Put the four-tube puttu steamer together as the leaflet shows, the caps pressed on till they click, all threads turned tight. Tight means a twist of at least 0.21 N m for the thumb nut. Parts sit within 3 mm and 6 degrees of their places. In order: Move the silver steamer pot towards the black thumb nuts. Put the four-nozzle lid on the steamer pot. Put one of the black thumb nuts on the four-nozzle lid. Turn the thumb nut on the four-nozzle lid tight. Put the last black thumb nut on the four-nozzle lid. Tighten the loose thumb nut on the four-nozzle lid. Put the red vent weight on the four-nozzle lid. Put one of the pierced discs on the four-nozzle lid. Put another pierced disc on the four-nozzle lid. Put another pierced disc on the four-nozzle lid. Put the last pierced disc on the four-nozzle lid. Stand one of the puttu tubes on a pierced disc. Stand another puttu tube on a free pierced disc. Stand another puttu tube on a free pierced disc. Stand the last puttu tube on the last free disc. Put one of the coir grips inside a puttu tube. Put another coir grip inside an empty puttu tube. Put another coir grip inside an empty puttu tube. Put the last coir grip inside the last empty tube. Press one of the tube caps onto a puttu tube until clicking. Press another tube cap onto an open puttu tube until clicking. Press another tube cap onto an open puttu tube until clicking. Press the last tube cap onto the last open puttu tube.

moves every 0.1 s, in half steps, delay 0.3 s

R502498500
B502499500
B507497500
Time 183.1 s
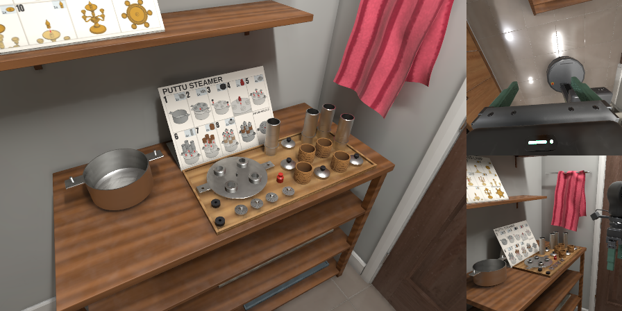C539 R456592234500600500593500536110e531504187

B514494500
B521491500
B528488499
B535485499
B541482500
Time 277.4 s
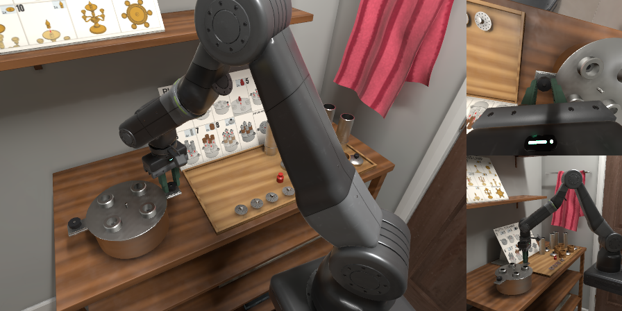C539 R456644392500600500424500435028e505521347

R502500499500606500500
R502500499500606500500
R502500499500606500500
R502500499500606500500
R502500499500604500500
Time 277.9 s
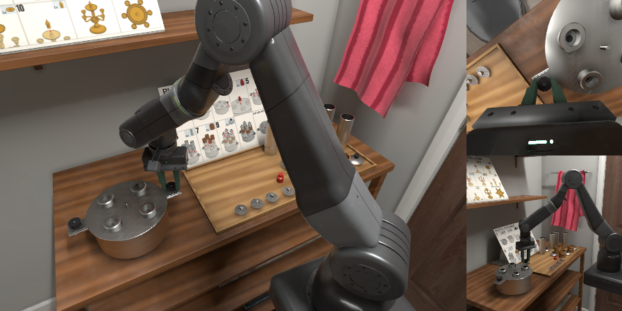C539 R456644392500600500401500517028e505521347

R502500499500604500500
R502500499500606500500
R502500499500606500500
R502500499500606500500
R502500499500606502500
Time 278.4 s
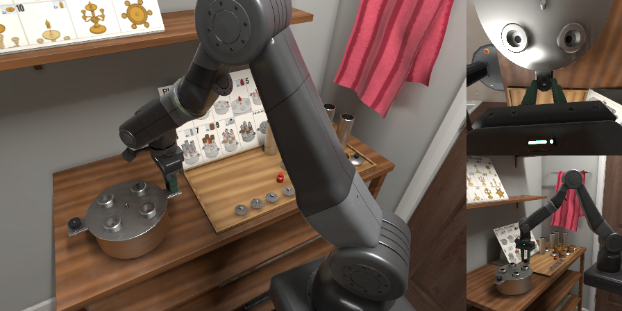C539 R456644392500600500462500592028e505521347

R502500500500604502500
R502500500500604500500
R502498500500606500500
R502500500500606502500
R502500500500606502500
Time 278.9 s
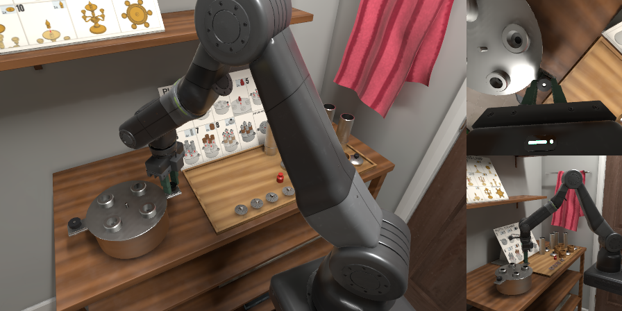C539 R456644392500600500557500582028e505521347

R502500500500606500500
R502500500500606500500
R502500500501606502500
R502500500502604500500
R502500500500604500500
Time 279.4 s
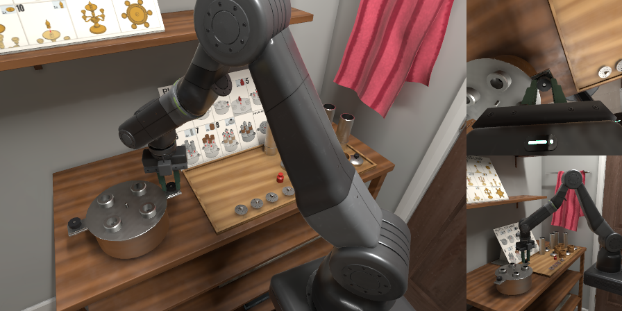C539 R456644392500600500599500484028e505521347

R504500501500606502500
R504500501502606500500
R504498501500606500500
R504498501500606500500
R504498499502598500510
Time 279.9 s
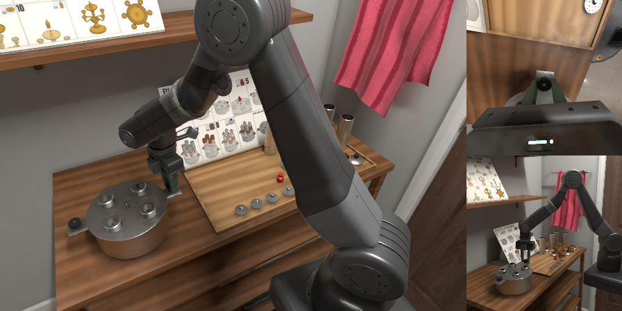C539 R456645392500600500549500413028e505521347

R504498499502560500500
R504498499500520500500
hold
hold
hold
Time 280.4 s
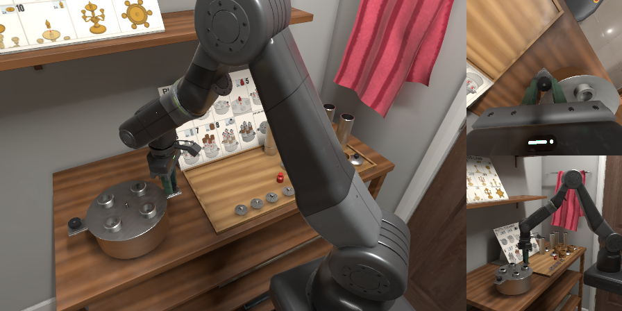C539 R456645392500600500483500401038e505521347

hold
hold
hold
R502500499500454500500
R502500499500410500500
R502498500500396500500
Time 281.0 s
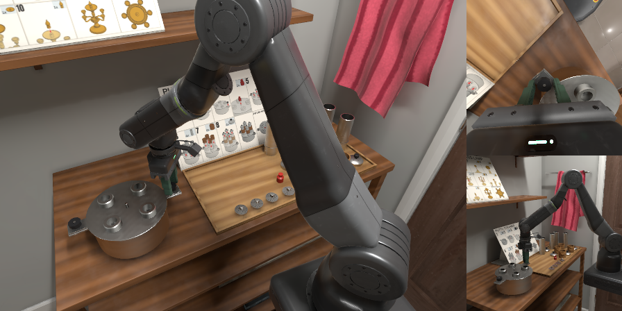C539 R456645392500600500483500401038e505521347

R502498500500396500500
R502498499500394500500
R502498499500394500500
R502498499500396500500
R504498499500396500500
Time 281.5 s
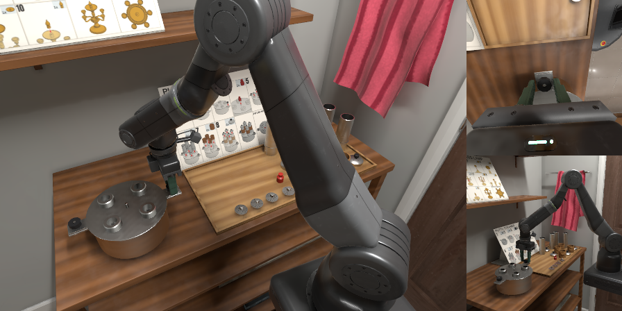C539 R456645392500600500570500429038e505521347

R504498499500394500500
R502498500500394500500
R502498500500394500500
R502498499500394500500
R502498499500396500500
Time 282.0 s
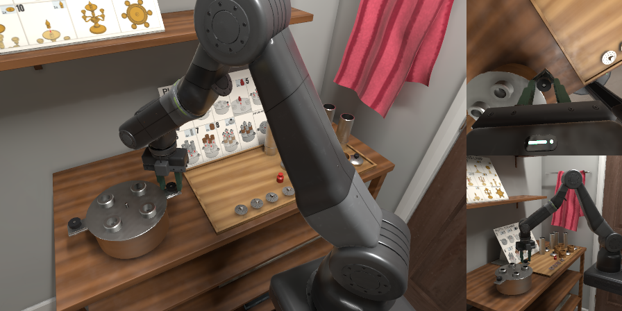C539 R456645392500600500598500521038e505521347

R502498499500396500500
R502498499500394500500
R502498499500394500500
R502498499500394500500
R504498501500396500500
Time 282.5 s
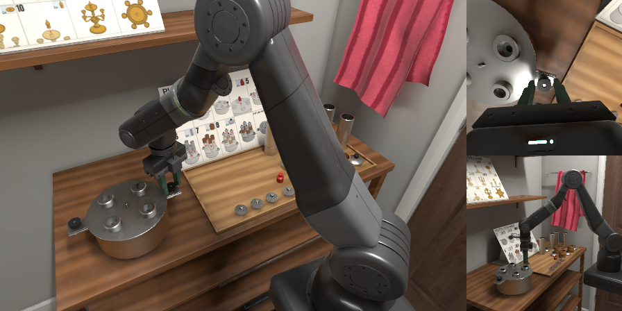C539 R456645392500600500543500590038e505521347

R504500501500396500500
R502500499500394500500
R502498499500394500500
R502498499500394500500
R502498499502396500500
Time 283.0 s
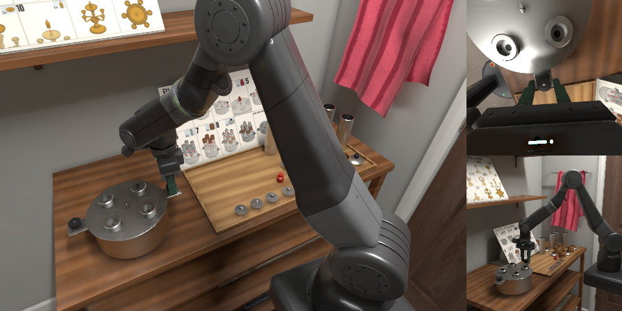C539 R456645392500600500447500585038e505521347

R502498499500396502500
R502498499500394500500
R502498500500394500500
R502498499500394500500
R504498501500402500500
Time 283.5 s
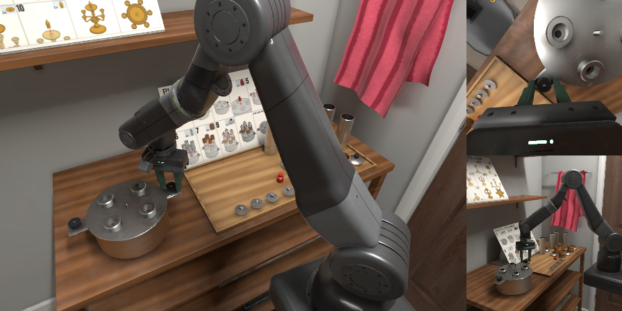C539 R456645392500600500400500500038e505521347

R504498499500440500500
R502498499
R502498499500498502500
R502498500500500502477
hold
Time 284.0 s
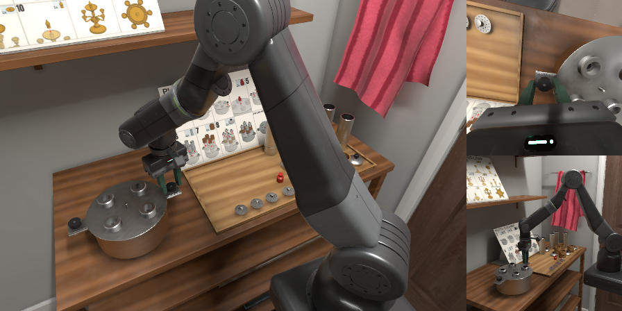C539 R456645392500600500429500430038e505521347

hold
hold
hold
hold
R502498499500508500500
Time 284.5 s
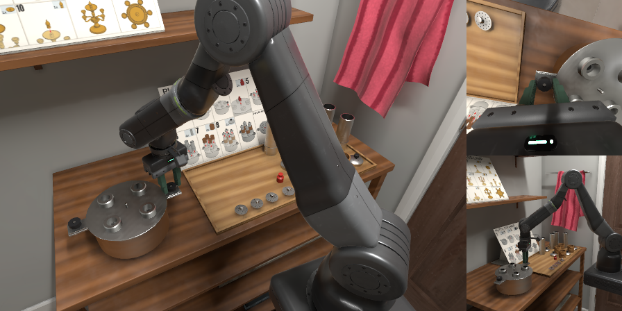C539 R456645392500600500429500430028e505521347

R502498499500544500500
R502498499500584500500
R502498499500602500500
R502498499500606500500
R502498499500606500500
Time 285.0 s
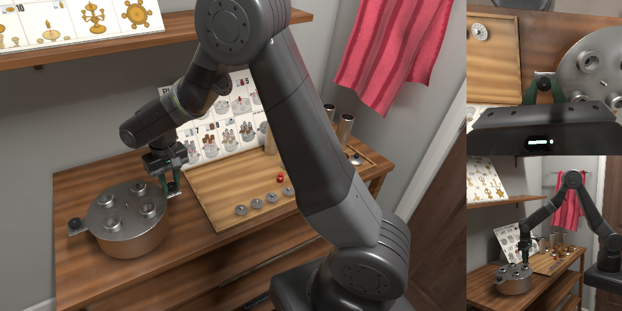C539 R456645392500600500410500457028e505521347

R502498499500604500500
R502498499500604500500
R502498499500606500500
R502498499500606500500
R502498499500606500500
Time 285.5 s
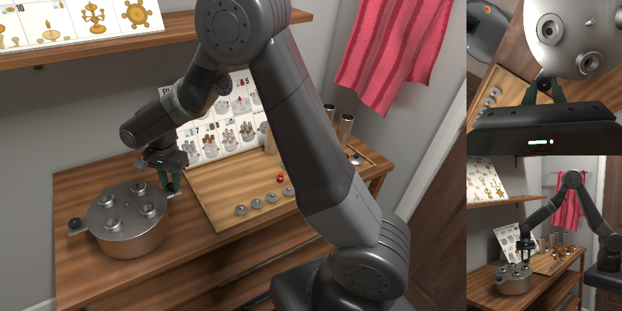C539 R456645392500600500415500553028e505521347

R502498499500606500500
R502498499500606500500
R502498499500606500500
R502498499500604502500
R502498500500604502500
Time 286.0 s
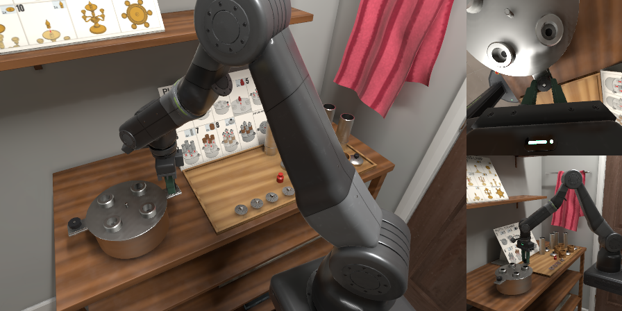C539 R456645392500600500501500600028e505521347

R502498500500606500500
R502498500500606500500
R502498500500606502500
R502498500500606502500
R502498500500606500500
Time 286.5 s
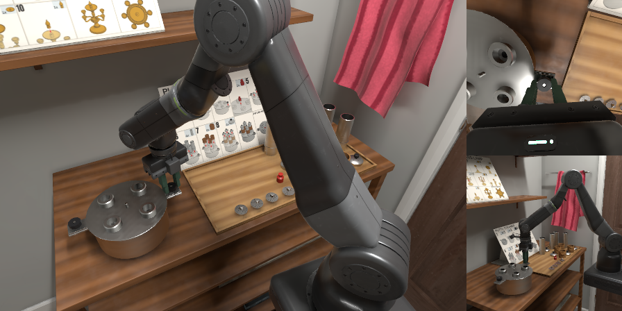C539 R456645392500600500585500553028e505521347

R502498500502606500500
R502498500502604500500
R502498500502604500500
R502498500502606500500
R504498501502606500500
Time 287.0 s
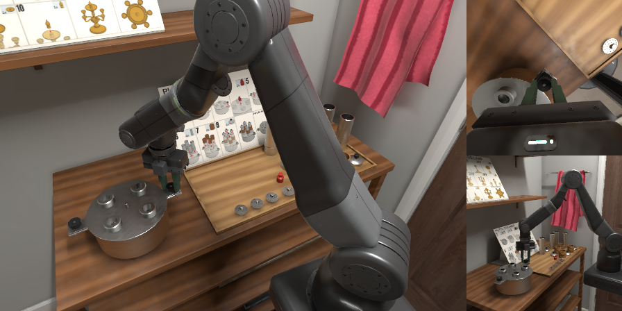C539 R456645392500600500585500447028e505521347

R504498501502606500500
R504498499502606500500
R504498499502598500510
R504498499502560500500
R504498499502520500500
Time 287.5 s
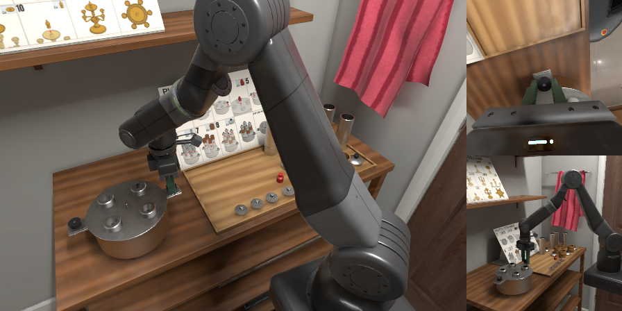C539 R456645392500600500510500401028e505521348

hold
hold
hold
R500500498500500500500
hold
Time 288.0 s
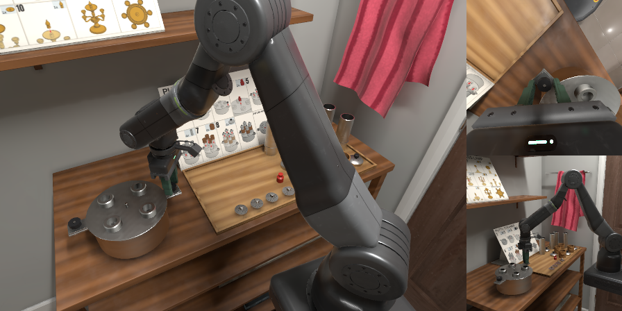C539 R456645392500600500483500401038e505521347

hold
hold
R504498501500454500500
R504498501500410500500
R502498499500396500500
R502498499500396500500
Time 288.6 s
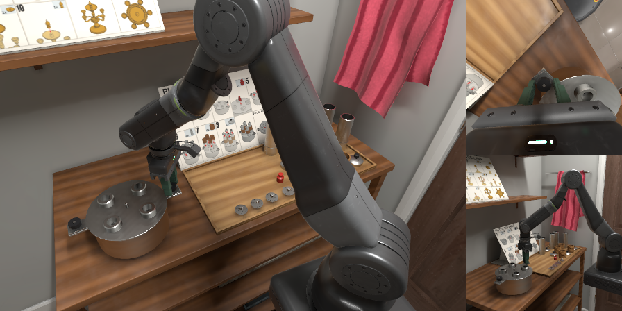C539 R456645392500600500497500400038e505521347

R502498499500394500500
R502498499500394500500
R502498499500394500500
R502498499500396500500
R504498501500396500500
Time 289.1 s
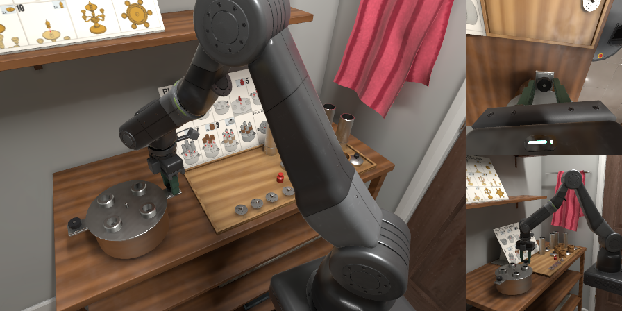C539 R456645392500600500583500444038e505521347

R504498501500394500500
R502498499500394500500
R502498499500394500500
R502498499500394500500
R502498499500396500500
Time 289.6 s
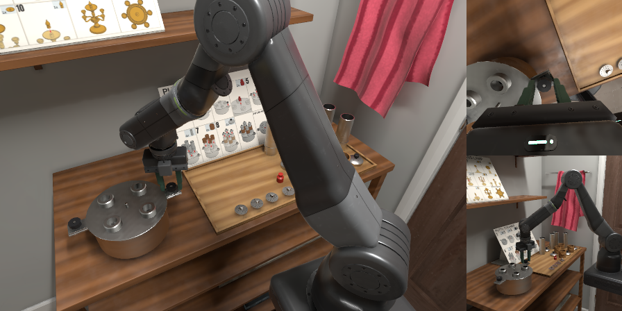C539 R456645392500600500595500531038e505521347

R502498499500396500500
R502498499500394500500
R502498500502394500500
R502498500502396500500
R502498499500396500500
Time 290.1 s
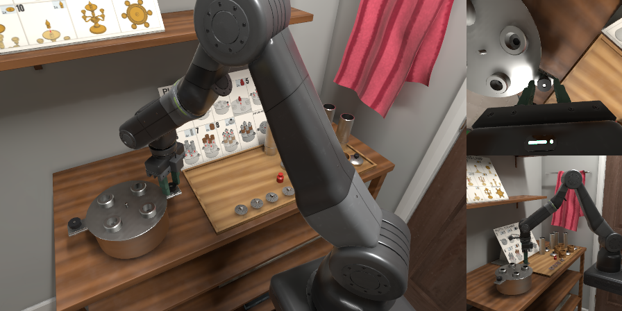C539 R456645392500600500514500599038e505521347

R502498499500394500500
R504500499500394500500
R504498499500394500500
R502498499500394500500
R502498500502396500500
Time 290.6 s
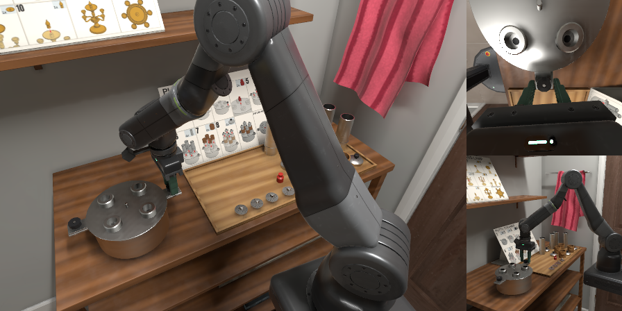C539 R456645392500600500431500572038e505521347

R502498499502396500500
R502498499500394500500
R502498499500394500500
R502498500500402500500
R502498499500440500500
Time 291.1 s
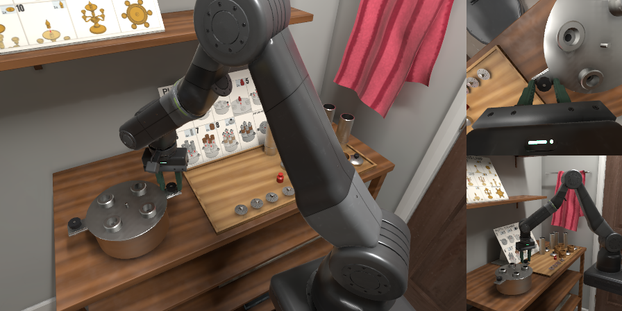C539 R456645392500600500405500470038e505521347

R504498499500480500500
hold
R502498500500500500477
hold
hold
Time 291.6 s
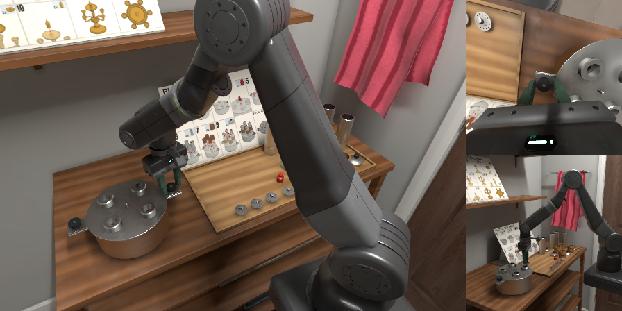C539 R456645392500600500429500430038e505521347

hold
hold
hold
R502498499500508502500
R502498499500544502500
